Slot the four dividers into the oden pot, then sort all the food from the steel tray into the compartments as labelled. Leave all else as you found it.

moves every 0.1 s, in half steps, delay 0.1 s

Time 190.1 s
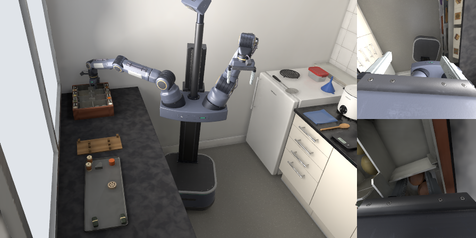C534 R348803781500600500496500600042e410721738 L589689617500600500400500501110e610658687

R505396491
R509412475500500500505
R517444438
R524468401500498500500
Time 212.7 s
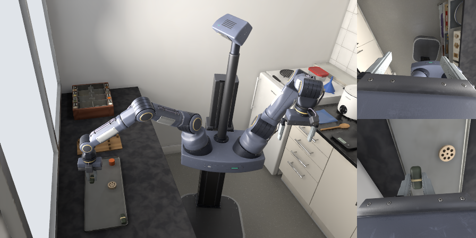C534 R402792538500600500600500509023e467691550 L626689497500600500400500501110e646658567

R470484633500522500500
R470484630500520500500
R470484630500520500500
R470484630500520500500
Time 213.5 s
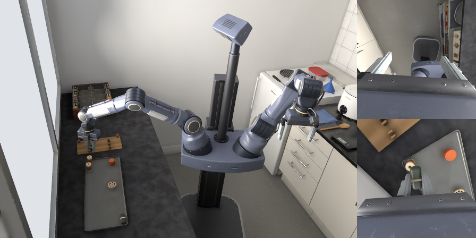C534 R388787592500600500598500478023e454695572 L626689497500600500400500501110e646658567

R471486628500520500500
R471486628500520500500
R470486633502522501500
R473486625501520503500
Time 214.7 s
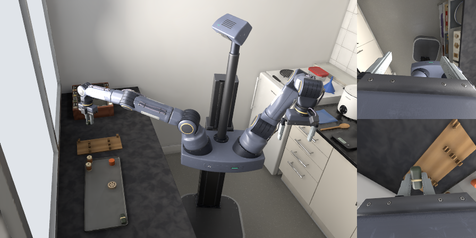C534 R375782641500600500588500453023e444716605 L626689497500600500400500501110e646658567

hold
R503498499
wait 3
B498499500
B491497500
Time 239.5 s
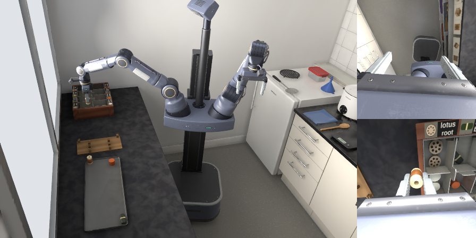C534 R355778706500600500471500596027e425692684 L597689589500600500400500501110e618658660

R475498624
R477498616
R482500589
R488500558499498502500
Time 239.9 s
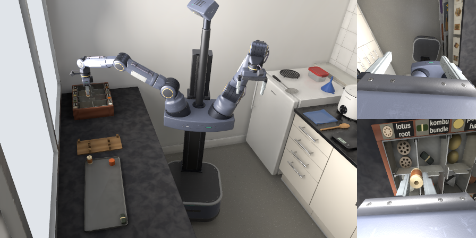C534 R350778729500600500471500596027e420704698 L597689589500600500400500501110e618658660

R496498528
hold
R502498501
hold
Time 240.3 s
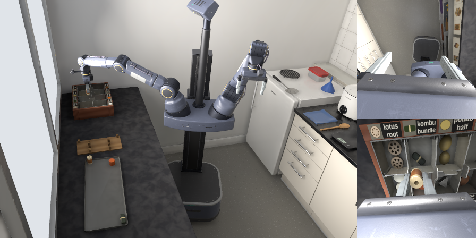C534 R349778733500600500470500596027e419707701 L597689589500600500400500501110e618658660

hold
hold
B493498500
B480493500
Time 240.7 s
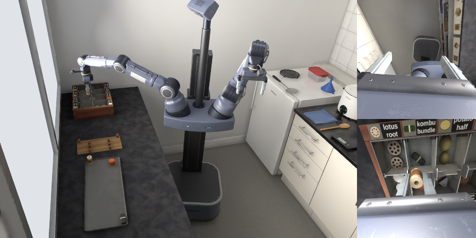C534 R349778733500600500470500596027e419707702 L597690589500600500400500501110e618658660

B464488500
B452485500
B445483500
B442482500
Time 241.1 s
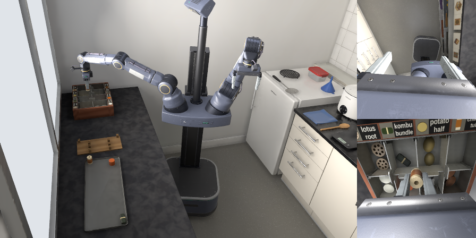C534 R343779752500600500471500596027e413708720 L591689609500600500400500501110e612658679

B444482500
B448483500
B457486500
B469490500
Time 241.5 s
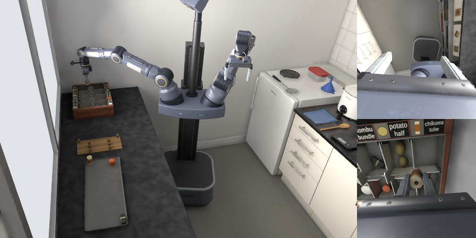C534 R336779774500600499470501596027e407707741 L585689630500600500400500501110e605658700

B484495500
hold
hold
hold
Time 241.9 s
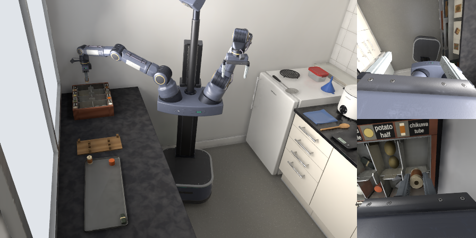C534 R335778777500600500470500596027e406707745 L584690633500600500400500501110e604658704

hold
hold
hold
hold
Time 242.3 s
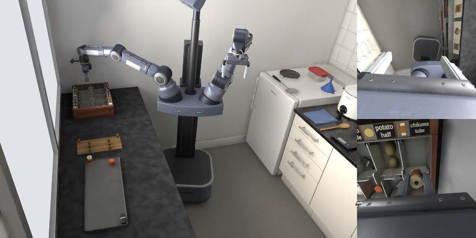C534 R335778777500600500471500596027e406707745 L584689634500600500400500501110e604658704

R502514501
R502534504
R502556504
R501564503
R502566501
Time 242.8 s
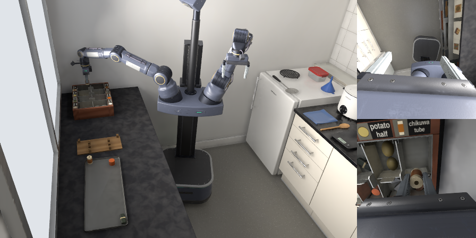C534 R335787778500600500471500596027e404712746 L584689634500600500400500501110e604658704

R501562498
R501556498
R503554499
R502542501
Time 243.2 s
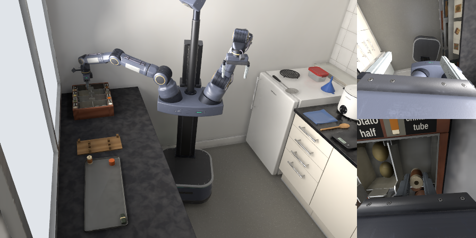C534 R335800778500600500471500596027e403718746 L584689634500600500400500501110e604658704

R502528501500500500510
R500512500500500500503
hold
hold
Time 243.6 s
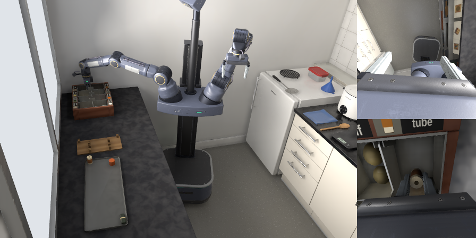C534 R335805778500600500470500596027e402721747 L584689634500600500400500501110e604658704

hold
hold
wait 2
R502478501
R502452501
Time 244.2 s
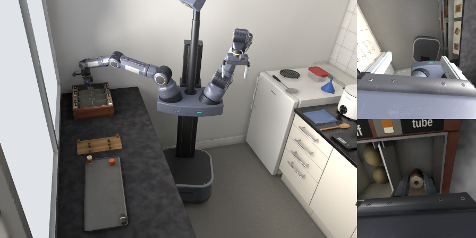C534 R335804778500600500471500596030e402720746 L584689634500600500400500501110e604658704

R502420501
R505402499
R512410484
R519432463500500500510
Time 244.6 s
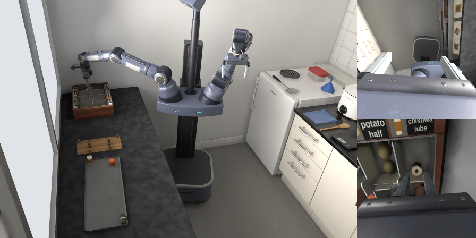C534 R336787777500600500471500596030e405709745 L584689634500600500400500501110e604658704

R531460426
R544478394
R553490376
R555494375
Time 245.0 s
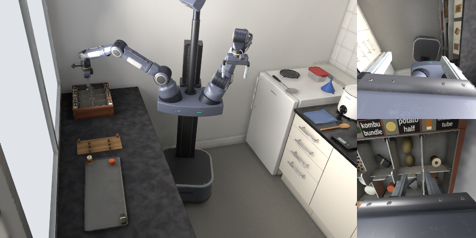C534 R344781757499600500470500596040e412691731 L584689634500600500400500501110e604658704

R555498375
R555500372498502499500
R555498372
R556498371
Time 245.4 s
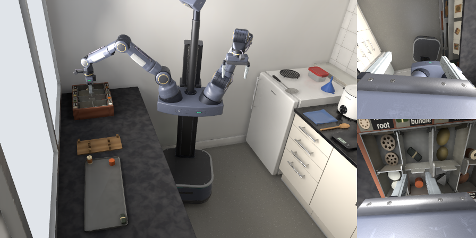C534 R355781730500600499471500596040e421680720 L584689634500600500400500501110e604658704

R555498375
R555498375
R556498371
R555502372500502500500
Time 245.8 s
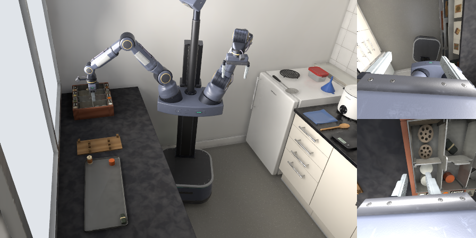C534 R367781704500600500471500596040e428674712 L584689633500600500400500501110e604658704

R556508371
R555512372
R553516376
R553516376
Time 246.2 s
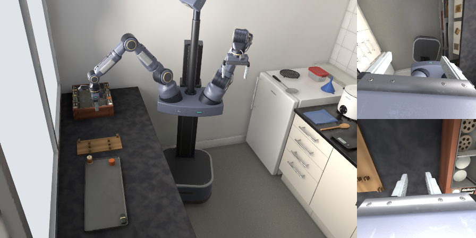C534 R378784677500600500472500596040e432674703 L584690633500600500400500501110e604658704

R555520372
R555520372
R554520374
R553520376
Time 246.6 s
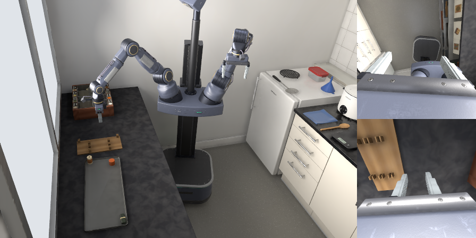C534 R389788651500600500472500596040e434678690 L584690633500600500400500501110e604658704

R555522372498502499500
R554520374
R554520374
R554520374
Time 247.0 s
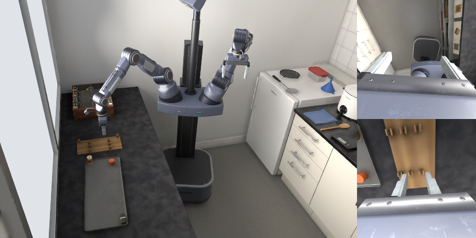C534 R401793624500600500473500596040e438687675 L584689633500600500400500501110e604658704

R554522374
R553520376499500502500
R551520382
R548518392
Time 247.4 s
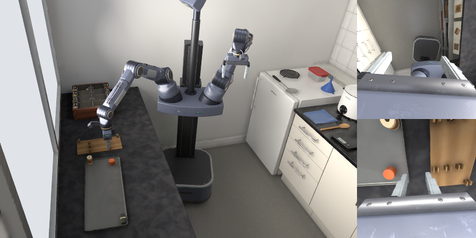C534 R412798598500600500473500596040e445702660 L584690633500600500400500501110e604658704

R536514417
R525506445
R510500474
R504498493498502499500
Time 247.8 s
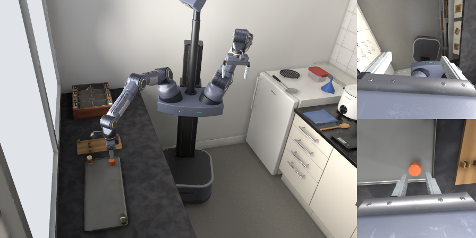C534 R418800585500600500473500596040e448714653 L584690633500600500400500501110e604658704

hold
hold
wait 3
R498498503
hold
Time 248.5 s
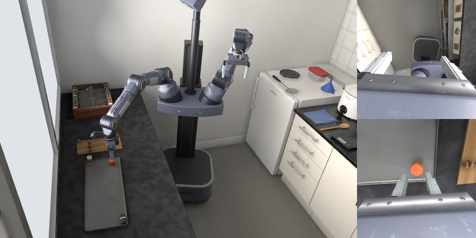C534 R417800585500600500474500597040e448715653 L584689633500600500400500501110e604658704

hold
hold
R502512501
R499526502
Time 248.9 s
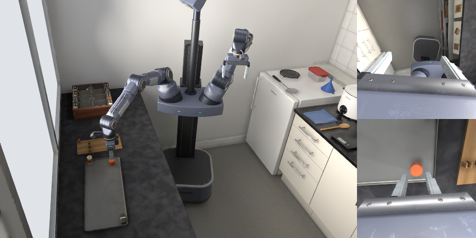C534 R417801585500600500474500597040e448715653 L584689633500600500400500501110e604658704

R501542503
R501546503
R501542503
R499526502
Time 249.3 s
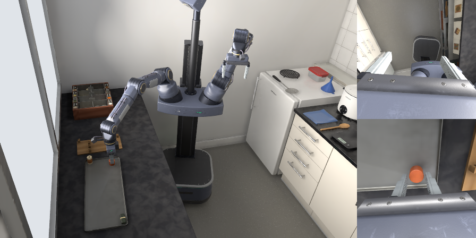C534 R417810586500600500474500597040e447721652 L584690633500600500400500501110e604658704

hold
R502502501
hold
R501498503499500502497
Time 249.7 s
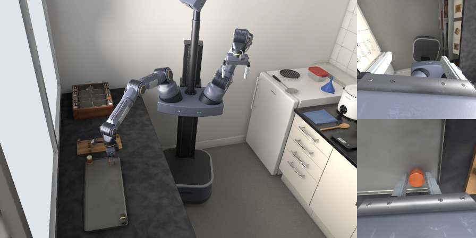C534 R417812585500600500474500597040e447722652 L584689633500600500400500501110e604658704

R501496503499500502496
hold
R501498503500500500497
R501498503
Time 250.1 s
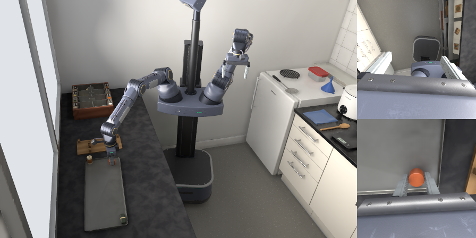C534 R417811585500600499474501597033e447722652 L584689633500600500400500501110e604658704

R501498503500500500497
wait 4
R502478501500500500496
R501454503500500500509
R501430503
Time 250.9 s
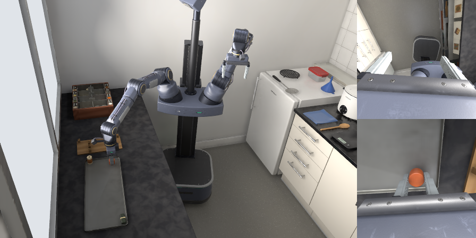C534 R417807585500600499474501597032e447719652 L584690633500600500400500501110e604658704

R498424512
R489436540
R478456570
R467472601
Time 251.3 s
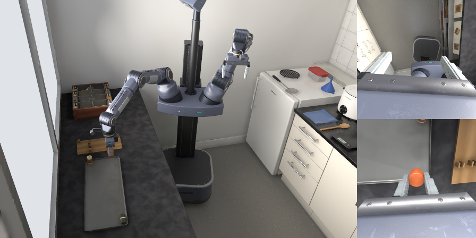C534 R414795593500600499474501597033e446705658 L584690633500600500400500501110e604658704

R459476620503498499500
R454478628
R456478629
R457480627500500500500
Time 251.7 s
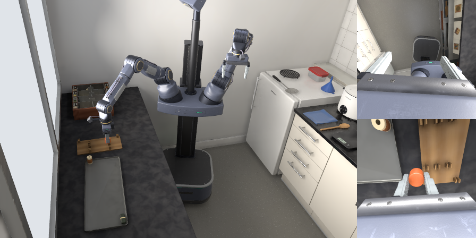C534 R405791618500600500473500596033e441688672 L584689633500600500400500501110e604658704

R457478627
R456478629
R457478627
R458480626
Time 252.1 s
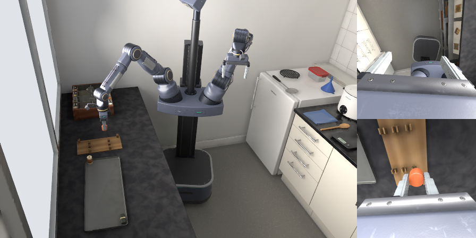C534 R395787644500600499473500596033e437678687 L584689633500600500400500501110e604658704

R457480627500498500500
R456478629
R457480627
R455482626
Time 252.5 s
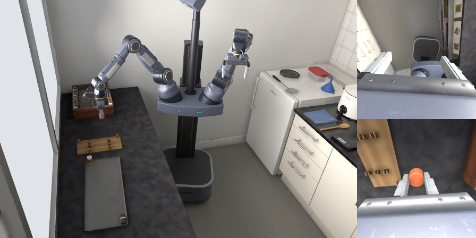C534 R386783670500600499472501596033e435672701 L584689634500600500400500501110e604658704

R457484627
R458484626502498501500
R456488629
R457494627
